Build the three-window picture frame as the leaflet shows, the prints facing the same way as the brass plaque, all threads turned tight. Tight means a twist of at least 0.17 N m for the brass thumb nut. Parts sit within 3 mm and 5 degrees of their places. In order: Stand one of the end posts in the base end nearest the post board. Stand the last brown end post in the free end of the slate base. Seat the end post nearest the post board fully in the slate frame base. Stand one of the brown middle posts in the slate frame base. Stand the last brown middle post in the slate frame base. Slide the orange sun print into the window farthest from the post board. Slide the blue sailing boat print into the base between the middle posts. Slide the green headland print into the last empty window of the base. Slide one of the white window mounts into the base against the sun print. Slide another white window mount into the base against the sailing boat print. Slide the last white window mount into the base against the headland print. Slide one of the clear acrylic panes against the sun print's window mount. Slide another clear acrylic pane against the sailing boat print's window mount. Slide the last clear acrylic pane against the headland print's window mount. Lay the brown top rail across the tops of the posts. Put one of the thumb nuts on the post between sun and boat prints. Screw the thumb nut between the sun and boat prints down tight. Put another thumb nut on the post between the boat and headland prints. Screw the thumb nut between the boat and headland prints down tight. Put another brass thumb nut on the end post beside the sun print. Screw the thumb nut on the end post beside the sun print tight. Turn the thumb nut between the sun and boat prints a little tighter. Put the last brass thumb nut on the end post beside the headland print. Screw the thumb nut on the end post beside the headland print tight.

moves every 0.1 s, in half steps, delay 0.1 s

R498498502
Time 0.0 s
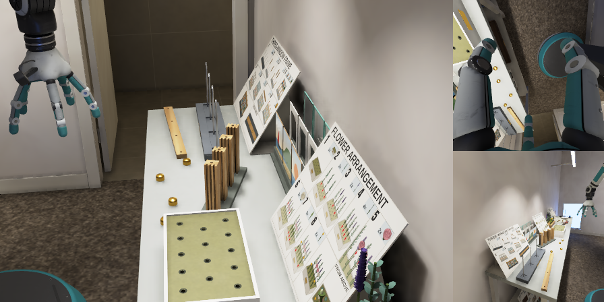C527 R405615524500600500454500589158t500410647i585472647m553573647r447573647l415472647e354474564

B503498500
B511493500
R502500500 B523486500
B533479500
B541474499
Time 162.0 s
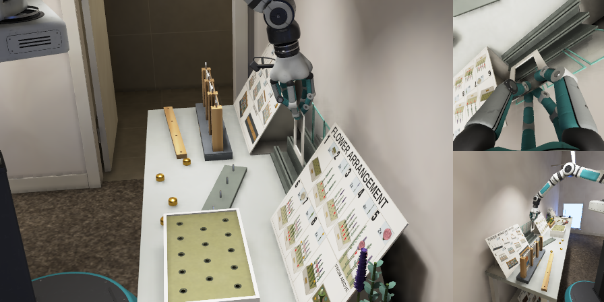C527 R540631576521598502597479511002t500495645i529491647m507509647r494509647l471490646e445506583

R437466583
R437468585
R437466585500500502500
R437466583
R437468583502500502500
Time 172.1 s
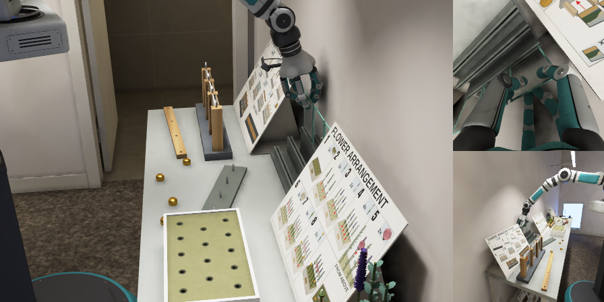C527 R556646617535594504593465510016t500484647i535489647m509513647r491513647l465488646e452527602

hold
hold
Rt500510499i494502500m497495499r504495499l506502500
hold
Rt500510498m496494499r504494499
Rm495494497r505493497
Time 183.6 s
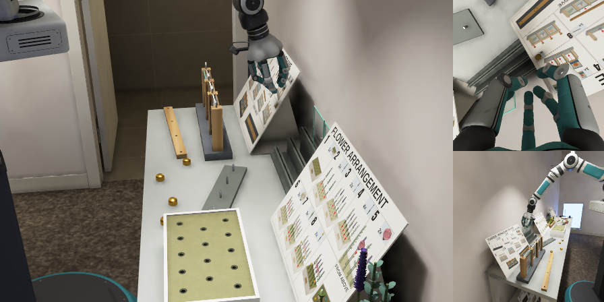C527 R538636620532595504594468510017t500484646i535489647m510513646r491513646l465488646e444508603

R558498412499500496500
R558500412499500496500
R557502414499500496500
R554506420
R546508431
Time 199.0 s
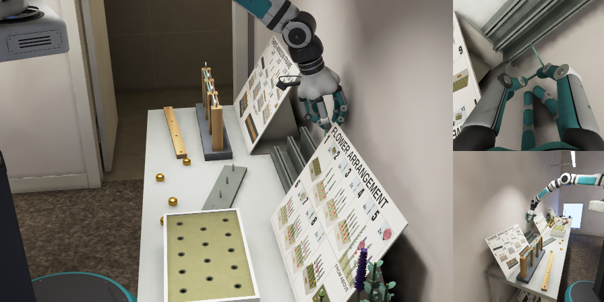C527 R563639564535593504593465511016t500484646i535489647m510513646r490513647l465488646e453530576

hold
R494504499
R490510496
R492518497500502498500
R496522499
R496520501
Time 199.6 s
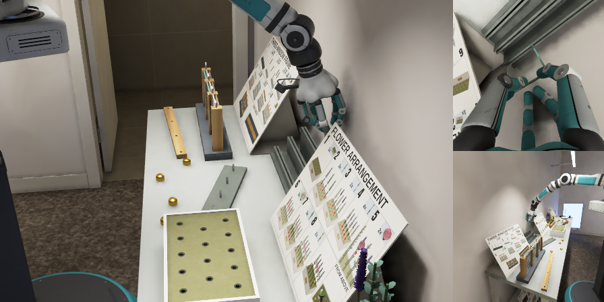C527 R562643564536593504593464510016t500484646i535489647m510513646r490513647l465488646e453532575

R498512502
R498506502
hold
hold
hold
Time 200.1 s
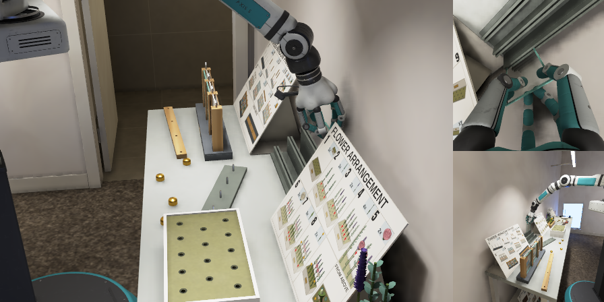C527 R562646564536593504593464510016t500484646i535489647m510513646r490513647l465488646e454534575

Rt500510499i494502500m496495500r504495499l506502500
hold
Rt500509498m496495499r504495499
Rt500505498m494493496r505494497
Rt500507496m494492495r505494497
Rt500509495r506493496
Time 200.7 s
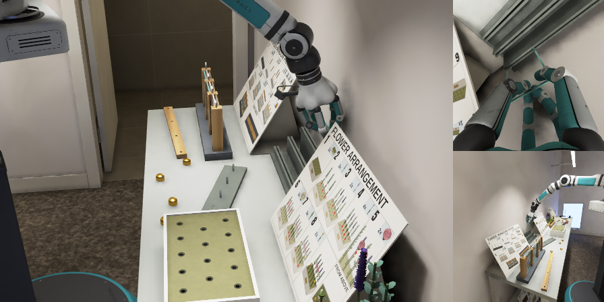C527 R562646564536593504593464510003t500493646i529490647m507509647r494508647l471490646e454533575

Rt500511494
Rt500512493
Rt500513493
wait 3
R498488500
R498478500
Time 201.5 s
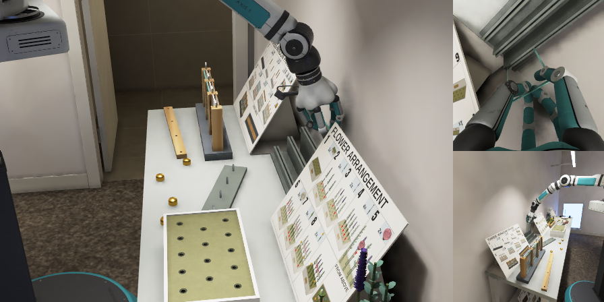C527 R562645564536593504593464510003t500495646i529490647m507509647r494509647l471490646e454533575

R496470499
R490466500
R476464498
R459468501
R447470523502500502500
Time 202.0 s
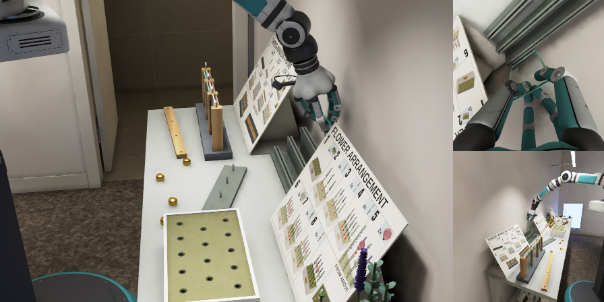C527 R557637564536593504593464510002t500495646i529490647m507509647r494509647l471490646e451523575

R441470547501500504500
R436472566499498504500
R432472576499498504500
R432472578499500506500
R434472578
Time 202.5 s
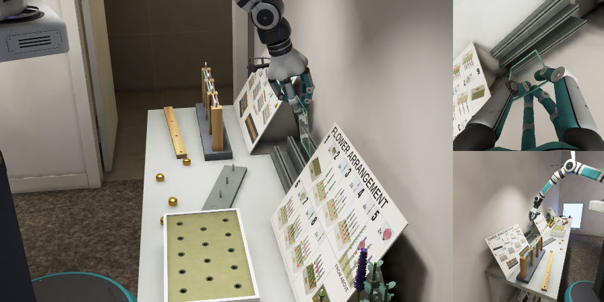C527 R540630582533594504594467511002t500495646i529490647m507509647r494509647l471490646e444504583

R434472578499500506500
R434472578
R434472578501500506500
R432472578
R434472576499500504500
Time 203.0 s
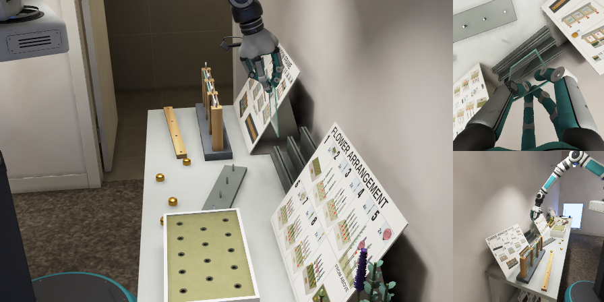C527 R524623601529596504595471511002t500495646i529490647m507509647r494509647l471490646e434491594

R434472576499498506500
R434472576
R434474576501500506500
R434474576
R434474576499500506500
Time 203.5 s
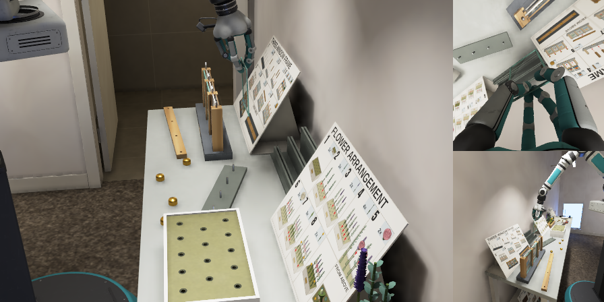C527 R504616624525597503596475511002t500495646i529490647m507509647r494509647l471490646e422481603

R432474576499498506500
R434474576499498506500
R434478576501500506500
R437486572
R452510553501500504500
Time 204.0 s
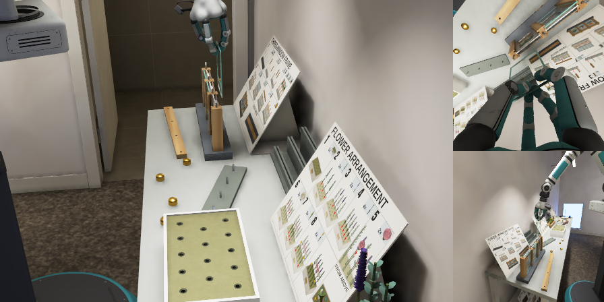C527 R488611642521598502597479512002t500495646i529490647m507509647r494509647l471490646e412476610

R473534530
R490538510
R498526500
hold
R499500496
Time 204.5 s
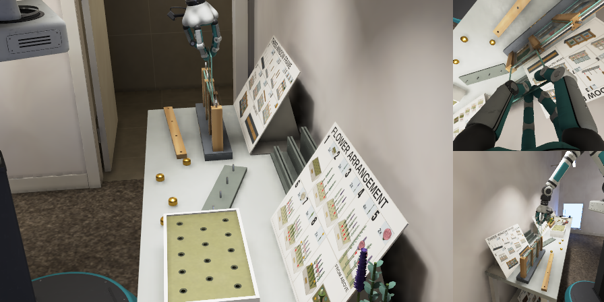C527 R485618647520598502597480512002t500495646i529490647m507509647r494509647l471490646e415479614

hold
hold
hold
hold
R501498494
hold
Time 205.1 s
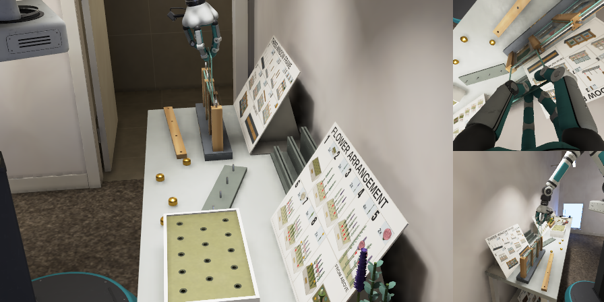C527 R485618646520598502597480512002t500495646i529490647m507509647r494509647l471490646e415479614

R499500494
hold
R498498498
hold
R500500500498500500500
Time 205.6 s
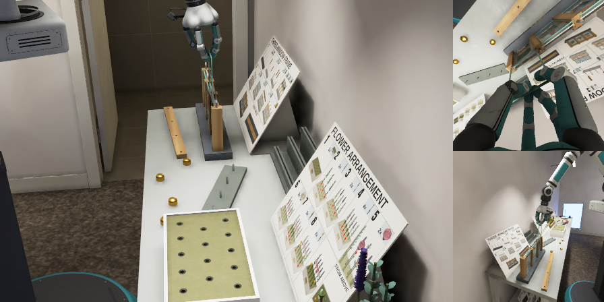C527 R485619646520598502597480512002t500495646i529490647m507509647r494509647l471490646e415479614

R500506500
R500512502
R500514502498500502500
R500514500
R498512498
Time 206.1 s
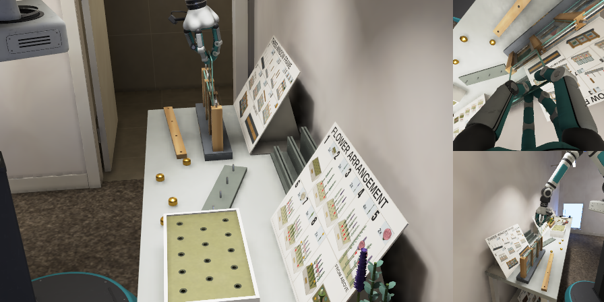C527 R485622647519598500597481512002t500495646i529490647m507509647r494509647l471490646e417481616

R499508496
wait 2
R498498498
hold
R498506498
R498518498
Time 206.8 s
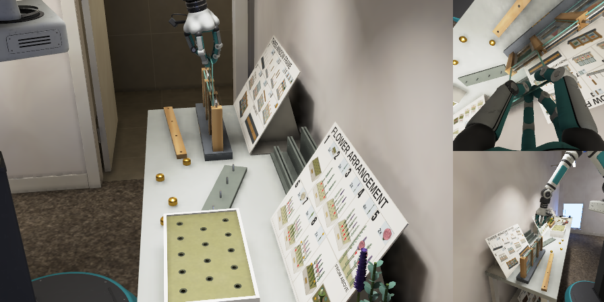C527 R485624647519598500597481512002t500495646i529490647m507509647r494509647l471490646e418482616

R498534498
R498548498
R498558498
R498560498
R498560498
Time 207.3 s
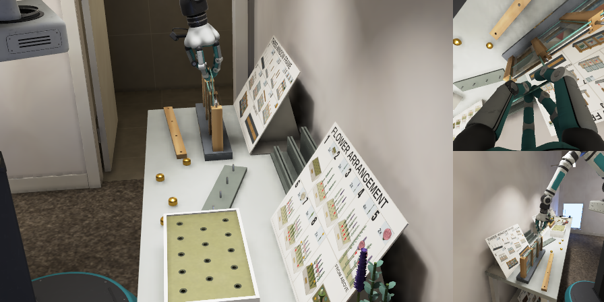C527 R485637647519598500597481512002t500495646i529490647m507509647r494509647l471490646e425490620

R498560498
R498556498
R499546496
R499532496
R500518498
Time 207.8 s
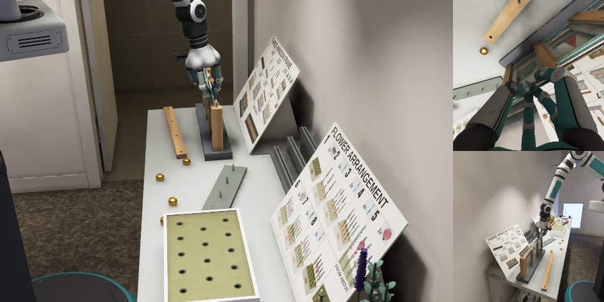C527 R485651647519598500597481512002t500495646i529490647m507509647r494509647l471490646e432499624

R500506498
hold
hold
R498498498
Rt500494500i506498500m501501499r499501499l494498500
Rt500492500m503505500r497505500
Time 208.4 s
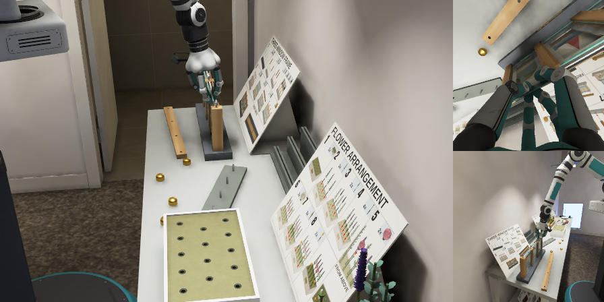C527 R485652647519598500597481512003t500494646i530490647m507509647r493509647l470490646e432500624

Rt500492500
Rt500492500m502504501r497504501
Rt500496501m501501500r499501500
hold
hold
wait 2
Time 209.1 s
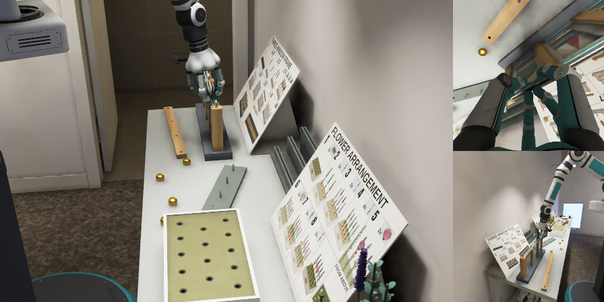C527 R485652647519598500597481512017t500484647i535489647m509513647r491513647l465488647e432500624

hold
R501490496499502504500
R501478496500502510500
R502462498501500518500
R502450498500500524500
R502456500501500520500
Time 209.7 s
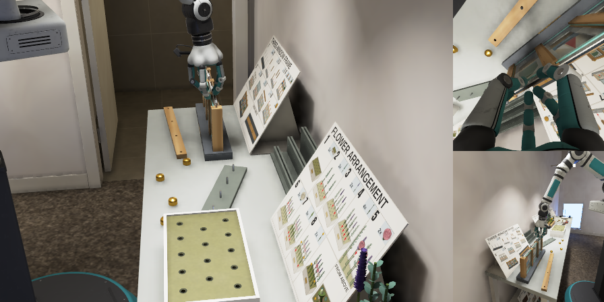C527 R485645647507600500599493511017t500484647i535489647m510513647r491513647l465488647e431497621

R498470500500500514500
R498484498501500508500
hold
hold
hold
